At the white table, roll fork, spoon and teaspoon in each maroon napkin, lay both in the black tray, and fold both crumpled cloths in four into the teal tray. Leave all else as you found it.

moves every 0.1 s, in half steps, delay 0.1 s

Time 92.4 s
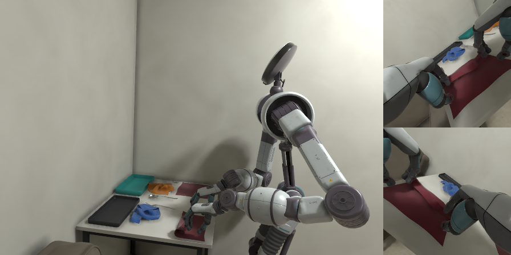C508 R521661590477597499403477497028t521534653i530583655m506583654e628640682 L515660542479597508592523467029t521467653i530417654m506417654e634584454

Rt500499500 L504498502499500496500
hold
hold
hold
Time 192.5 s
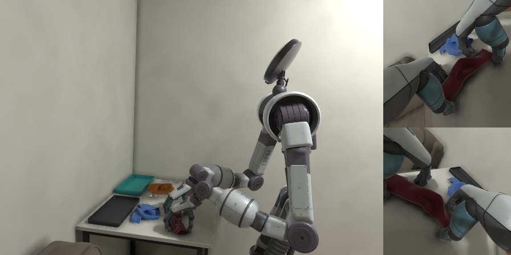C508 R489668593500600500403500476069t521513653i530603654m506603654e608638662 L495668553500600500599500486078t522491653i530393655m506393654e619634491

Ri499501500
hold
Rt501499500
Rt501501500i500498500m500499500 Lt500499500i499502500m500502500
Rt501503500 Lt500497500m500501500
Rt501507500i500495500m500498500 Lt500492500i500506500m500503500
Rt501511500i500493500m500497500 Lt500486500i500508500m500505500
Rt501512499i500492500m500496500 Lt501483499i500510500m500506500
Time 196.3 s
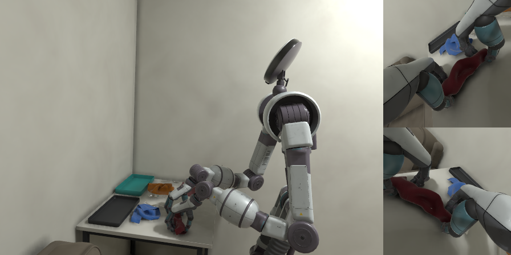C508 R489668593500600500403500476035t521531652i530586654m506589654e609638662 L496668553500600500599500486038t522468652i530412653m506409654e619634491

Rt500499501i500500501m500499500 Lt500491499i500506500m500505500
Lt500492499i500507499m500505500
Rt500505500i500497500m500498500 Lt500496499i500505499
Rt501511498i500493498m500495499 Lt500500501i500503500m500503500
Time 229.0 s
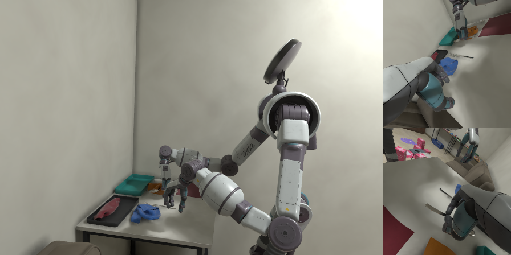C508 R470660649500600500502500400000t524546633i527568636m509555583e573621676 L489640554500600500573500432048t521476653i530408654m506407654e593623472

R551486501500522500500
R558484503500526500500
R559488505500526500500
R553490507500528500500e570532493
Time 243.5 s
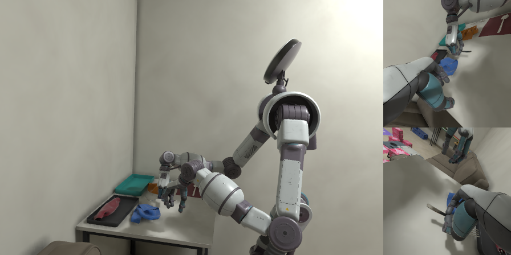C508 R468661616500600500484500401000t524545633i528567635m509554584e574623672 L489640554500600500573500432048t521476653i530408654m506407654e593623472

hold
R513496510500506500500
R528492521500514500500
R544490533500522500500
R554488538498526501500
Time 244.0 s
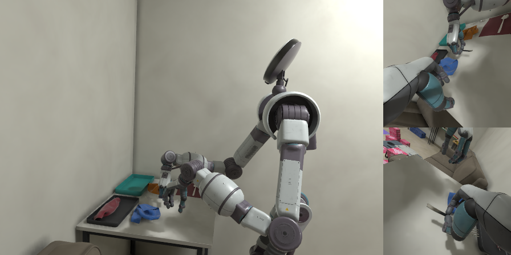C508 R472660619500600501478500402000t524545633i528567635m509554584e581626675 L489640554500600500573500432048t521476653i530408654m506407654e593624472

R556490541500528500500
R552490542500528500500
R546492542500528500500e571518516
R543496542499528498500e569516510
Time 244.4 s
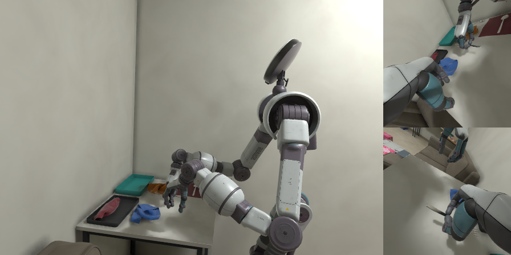C508 R483658628499600500459500409000t524545633i528567635m509554584e597630680 L489640554500600500573500432048t521476653i530408654m506407654e593624472

R541498542499528498500e566514510
R536496543500528500500e563510509
R535502541502528499500
R532500541503528500500
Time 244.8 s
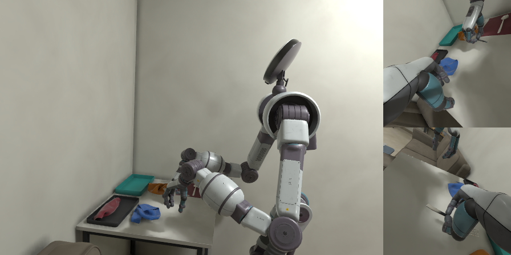C508 R491657637500600499441500419000t524545633i528567635m509554584e611632682 L489640554500600500573500432048t521476653i530408654m506407654e593624472

R531500542501528502500
R532502541500528500500
R531502539500528500500
R528500539500528500500
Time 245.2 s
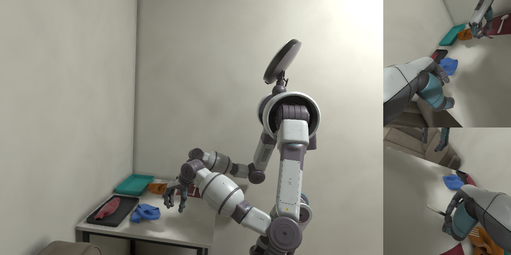C508 R498657645500600500426500433000t524545633i528567635m509554584e623633682 L489640554500600500573500432048t521476653i530408654m506407654e593624472

R527500540502528499500
R525500542502528499500e547506484
R523500543501528502500
R525500542501530502500
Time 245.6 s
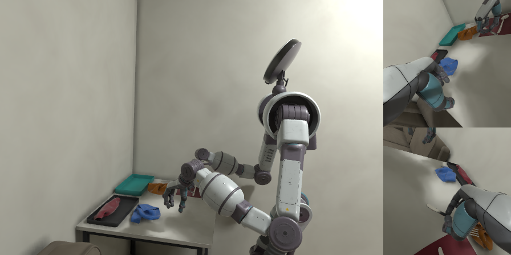C508 R503657654500600499414500449000t524545633i528567635m509554584e633634680 L489640554500600500573500432048t521476653i530408654m506407654e593623472

R525500545502530499500
R523500546502528499500
R520500548503528500500
R519502547501528502500
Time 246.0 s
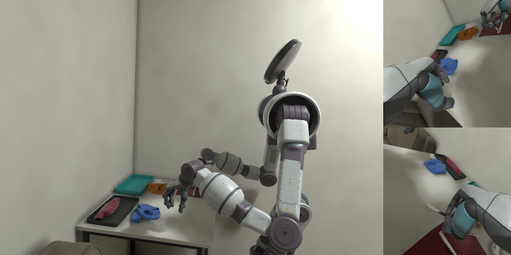C508 R508657663500600500405500468000t524545633i528567635m509554584e641635677 L489640554500600500573500432048t521476653i530408654m506407654e593623472

R519504547500528500500e528506474
R519504550502528499500
R520506551502528499500
R517508551501528502500
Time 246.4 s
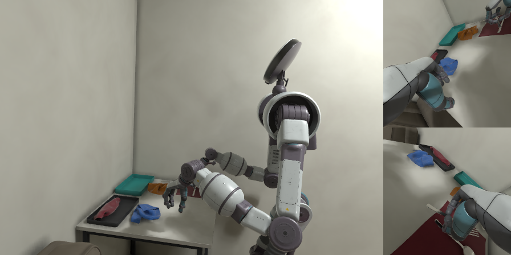C508 R512658674500600499401500488000t524545633i528567635m509554584e647636672 L489640554500600500573500432048t521476653i530408654m506407654e593624472

R516510550503528500500
R513508546502526499500
R511506538502520499500
R508506528502514499500
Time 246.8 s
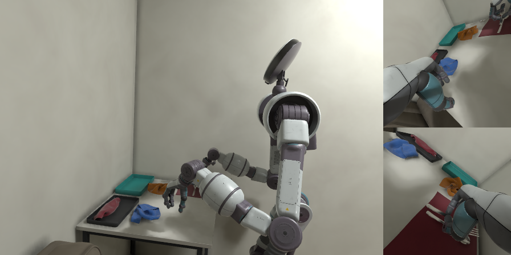C508 R515660684500600499400500508000t524545633i528567635m509554584e650636668 L489640554500600500573500432048t521476653i530408654m506407654e593624472

R505504515
R501500504501502502500
hold
R500500500
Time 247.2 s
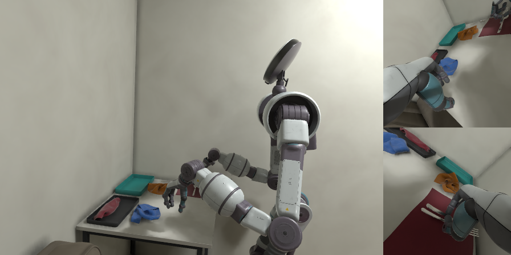C508 R516660687500600500401500512000t524545633i528567635m509554584e650636667 L489640554500600500573500432048t521476653i530408654m506407654e593624472

R498504501
R496520501
R494536500
R496536498
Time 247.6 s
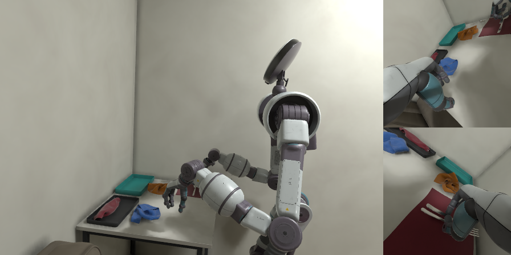C508 R516663687500600500401500512000t524545633i528567635m509554584e650637667 L489640554500600500573500432048t521476653i530408654m506407654e593624472

R499524498
R499514498
R500512500
R500508500
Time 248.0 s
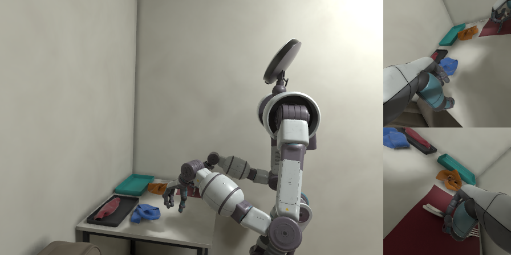C508 R515668686500600500401500512000t524545633i528567635m509554584e651637666 L489640554500600500573500432048t521476653i530408654m506407654e593624472

hold
hold
hold
Rt500501500i500499500
Rt501500500i500499500
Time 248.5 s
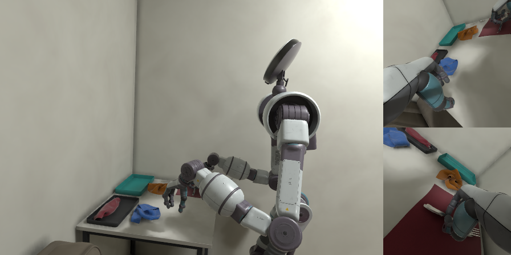C508 R515669687500600500401500512000t524545633i528567635m509554584e651637666 L489640554500600500573500432048t521476653i530408654m506407654e593624472

Rt500499500i500501500
hold
Rt500498500i500502500
Rt500498500i500502500
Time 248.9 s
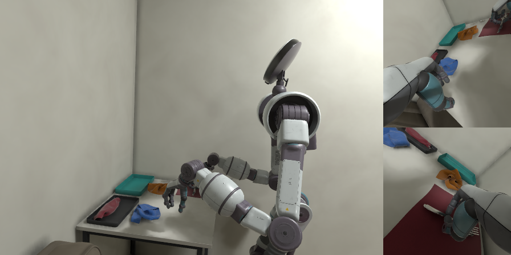C508 R515669687500600500401500512000t524544633i528568635m509554584e651637666 L489640554500600500573500432048t521476653i530408654m506407654e593624472

Rt500495500i499507500m500500503
Rt500493500i499509500m500500506
Rt500495500m500500507
Ri499505500m500500506
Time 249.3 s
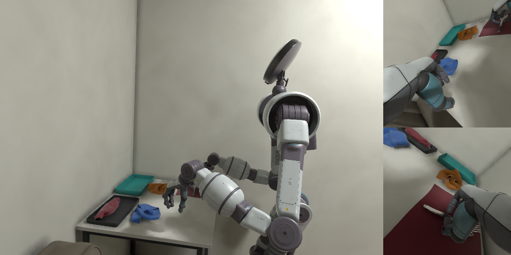C508 R515669687500600500401500512007t524538633i527577635m509554589e651637666 L489640554500600500573500432048t521476653i530408654m506407654e593624472

Ri499502500
Rm500500502
R500496500e496502493
R500486500
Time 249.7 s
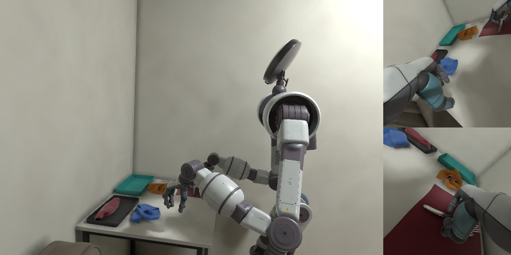C508 R515669687500600500401500512009t524537633i526579635m509554592e651637665 L489640554500600500573500432048t521476653i530408654m506407654e593624472

R497464500
R493438501
R491440502
R496468501
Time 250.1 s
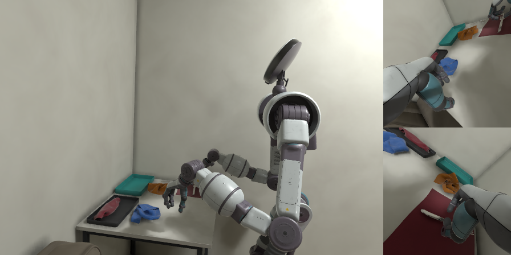C508 R514658687499600500401499512009t524537633i526579635m509554592e648637667 L489640554500600500573500432048t521476653i530408654m506407654e593623472

hold
hold
hold
R488498513504502499500
R472496526507502499500
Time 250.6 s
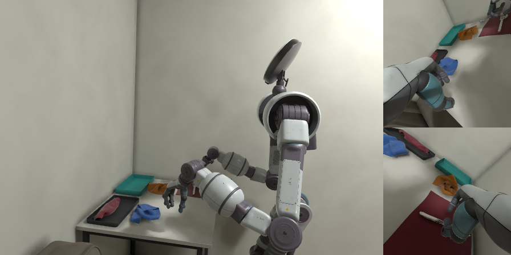C508 R514658687500600500401500512009t524537633i526579635m509554592e646637668 L489640554500600500573500432048t521476653i530408654m506407654e593624472

R460494539512502498500
R454496545513504497500
R451496547516504497500
R450496546516504497500
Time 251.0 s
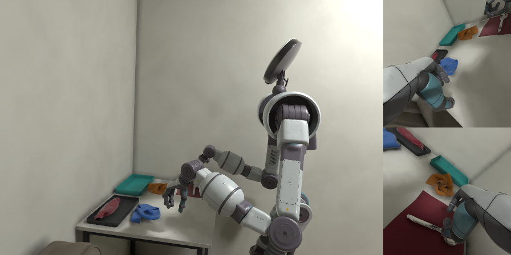C508 R506657695502600508401500514009t524537633i526579635m509554592e636636673 L489640554500600500573500432048t521476653i530408654m506407654e593624472

R448498547517504499500
R448498547516504500500
R448500547516502500500
R448500547514502498500
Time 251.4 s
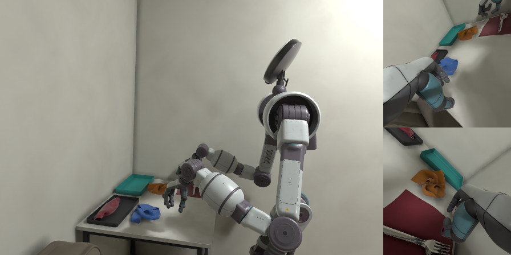C508 R495656706504598519401500517009t524537633i526579635m509554592e625635678 L489640554500600500573500432048t521476653i530408654m506407654e593624472

R446502548512502498500
R443504551512502498500t500499500i500501500
R443506554510502499500
R443510551510500499500
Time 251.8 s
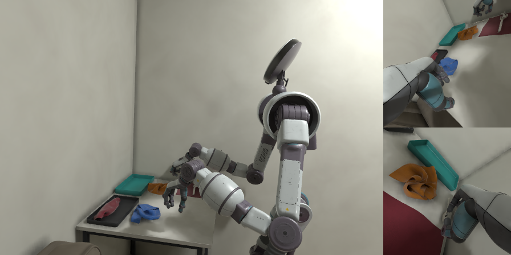C508 R484657716506596527402501519009t524537633i526579635m509554592e613632682 L489640554500600500573500432048t521476653i530408654m506407654e593624472

R447512545510500499500
R451516541510500499500
R460520534508500501500
R470526526
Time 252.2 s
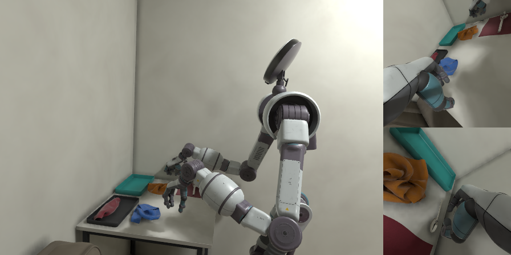C508 R473659726507594533402501519010t524537633i526580635m509554592e604629685 L489640554500600500573500432048t521476653i530408654m506407654e593624472

R480532517
R488532510501500502500
R494522502
hold
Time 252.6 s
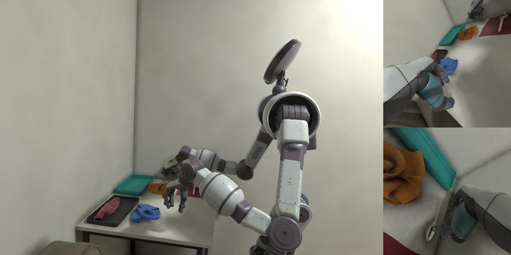C508 R469666729507593535402500519010t524537633i526580635m509554592e601629685 L489640554500600500573500432048t521476653i530408654m506407654e593624472

hold
hold
R493514501501494507500
R486528502503488513500
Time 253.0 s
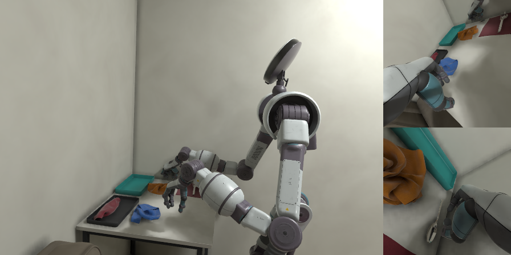C508 R469666729506593535402499519010t524537633i526580635m509554592e602629685 L489640554500600500573500432048t521476653i530408654m506407654e593623472

R490532503503490510500
R496522501
R498510494
R498504486
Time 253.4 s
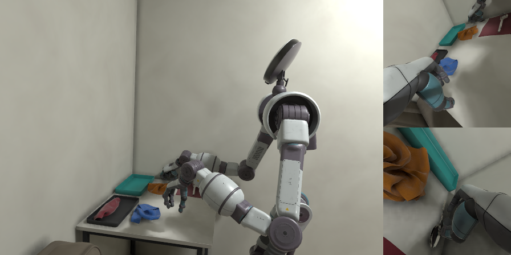C508 R466671730499593537401494514010t524537633i526580635m509554592e604629685 L489640554500600500573500432048t521476653i530408654m506407654e593624472

R497500484
R497500484
R498500486
R497500484
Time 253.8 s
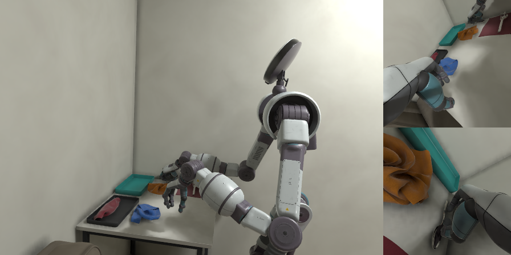C508 R466671727499593537401493514010t524537633i526580635m509554592e604630683 L489640554500600500573500432048t521476653i530408654m506407654e593624472

R497502484
R499502483
R500500484
R497500484
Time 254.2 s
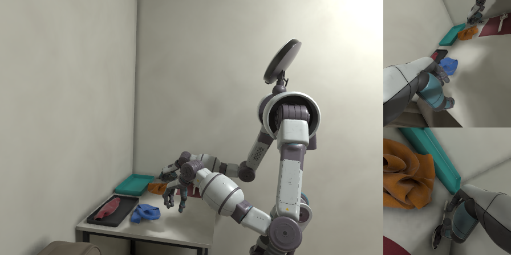C508 R465672723499593537401493514010t524537633i526580635m509554592e604631681 L489640554500600500573500432048t521476653i530408654m506407654e593624472

R497500484
R498498486
R499490496
R501482504
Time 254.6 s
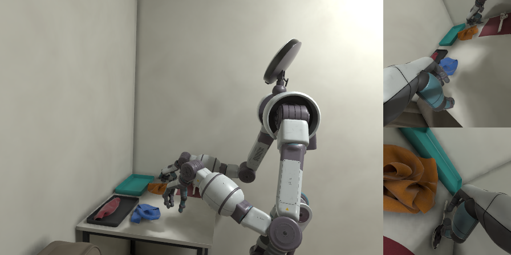C508 R465671720499593537401494514010t524537633i526580635m509554592e604631680 L489640554500600500573500432048t521476653i530408654m506407654e593624472

R501486507
hold
hold
hold
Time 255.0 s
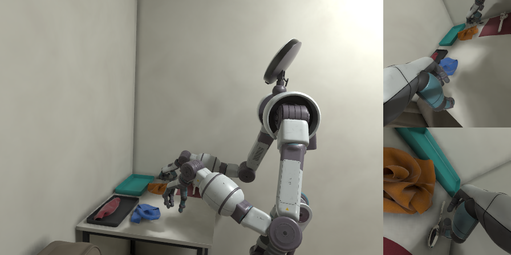C508 R465669721499593537401494514010t524537633i526580635m509554592e603631681 L489640554500600500573500432048t521476653i530408654m506407654e593624472

R499488496494508500500
R498476491492516499500
R495464485487522498500
R495462485486526496500
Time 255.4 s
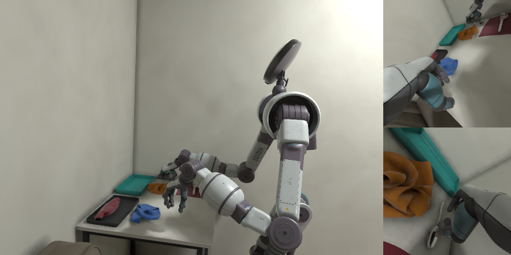C508 R465666720502594533402494521010t524537633i526580635m509554592e600631678 L489640554500600500573500432048t521476653i530408654m506407654e593624472

R495464488486530496500
R497476490487532498500
R499486493490532501500e475498477
R499492496495532504500e486498493
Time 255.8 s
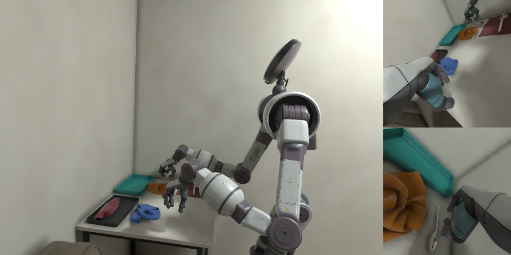C508 R465660717509597521409499541010t524537633i526580635m509554592e593631671 L489640554500600500573500432048t521476653i530408654m506407654e593623472

R500494497497532505500e489498493
R500498497497532505500t500501500i500499500e490500495
R497494497495532507500e490496503
R499498496497534505500e491494511
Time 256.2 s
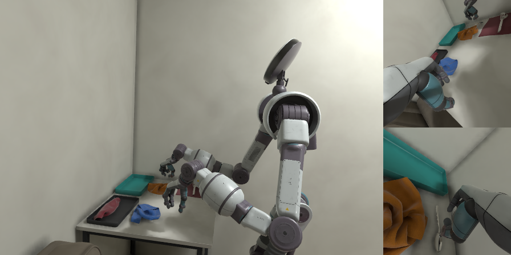C508 R465659716509598516421497561009t524537633i526579635m509554592e591631671 L489640554500600500573500432048t521476653i530408654m506407654e593624472

R500496497497534505500t500502500i500498499m500500499
R500496500497532505500t500500501i500499500m500500501e486496496
R499498498495532507500t500501500i500499500m499500500
R500498500497532505500t500502499i500498499m500500497e487494500
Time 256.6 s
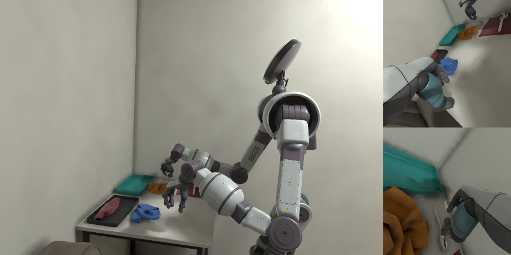C508 R465658716508599511438496578008t524538633i526578635m509554592e588630670 L489640554500600500573500432048t521476653i530408654m506407654e593624472

R500500497497532505500t500501500i500499500m500500501e488492508
R501500502500532506500i500501500m500500501
R500502500500532506500i500501501e484492500
R499504498500534506500e484490509
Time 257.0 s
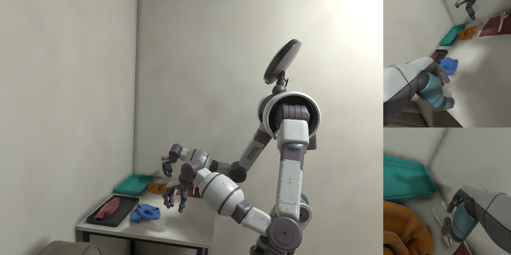C508 R465658715505600507458496591006t524539633i526578635m509554593e585629670 L489640554500600500573500432048t521476653i530408654m506407654e593624472

R500504503500534506500
R501512502498532504500e480492501
R500510503501532504500e479488510
R500508506501532504500e477488504
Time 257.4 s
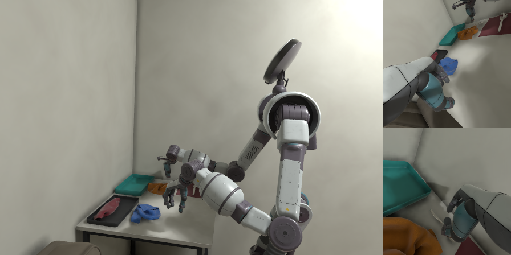C508 R464660715503600505481495598006t524539633i526578636m508554593e581627672 L489640554500600500573500432048t521476653i530408654m506407654e593624472

R500512503501532504500
R500512503501528504500
R498508501500522503500
R501506502500516503500
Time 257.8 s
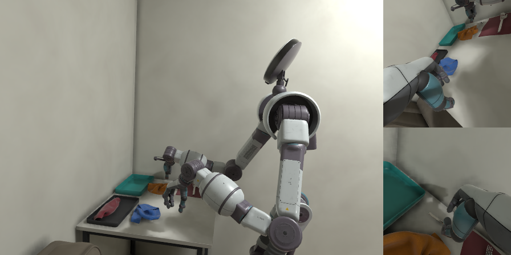C508 R464662716501600505503495600006t524539633i526578636m508554593e577625668 L489640554500600500573500432048t521476653i530408654m506407654e593623472

R500504500501510502500
hold
hold
hold
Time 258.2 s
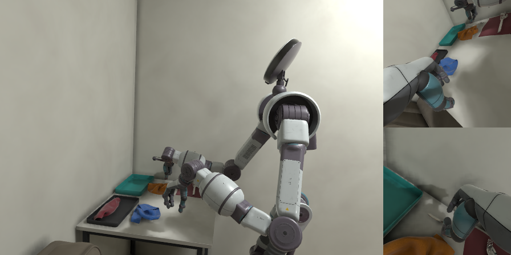C508 R464663716500600506509494599006t524539633i526578636m508554593e576625667 L489640554500600500573500432048t521476653i530408654m506407654e593623472

R494526500494504500500
R489552496493506501500
R490554495494506500500
R497536497
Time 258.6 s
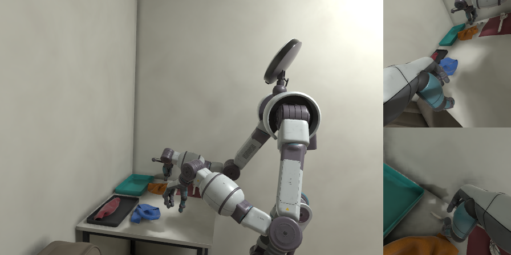C508 R463669716500600502512498599006t524539633i526578636m508554593e573625665 L489640554500600500573500432048t521476653i530408654m506407654e593624472

R500516500
hold
hold
hold
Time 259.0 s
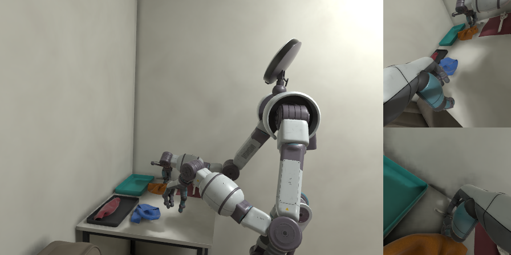C508 R463673715501600502513498599006t524539633i526578636m508554593e573625665 L489640554500600500573500432048t521476653i530408654m506407654e593623472

hold
hold
Rt500502500i500498500
Rt500505500i501495500
hold
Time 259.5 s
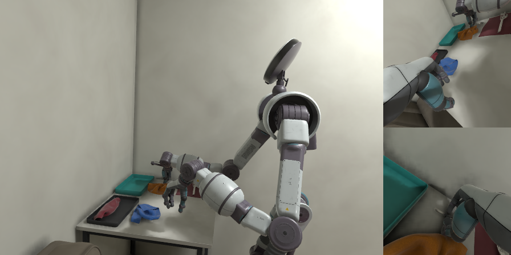C508 R463673715501600502513498599005t524540633i526577636m508554593e573625665 L489640554500600500573500432048t521476653i530408654m506407654e593623472

Ri501495500
Rt500503500i500495500
Ri500495500
Rt500503500i500495500
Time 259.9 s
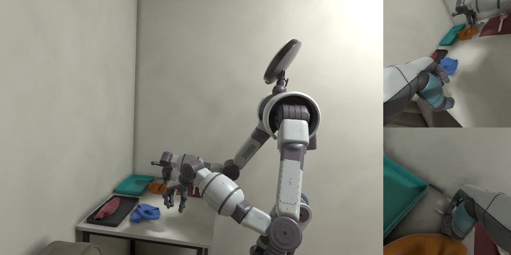C508 R463673715501600502513498599000t524544633i527571636m508554593e573625665 L489640554500600500573500432048t521476653i530408654m506407654e593623472

Rt500504500i501495500
Rt500504500
Rt500499500i500499500
Rt500501498i500497498m500500499
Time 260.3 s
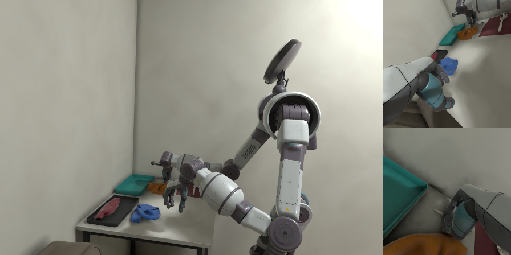C508 R463672715501600502513498599000t524547634i528567636m508554593e573625665 L489640554500600500573500432048t521476653i530408654m506407654e593623472

Rt500502498m500500496
Rt500504498i500497498
R500498500m500500496
R500492500m500500496
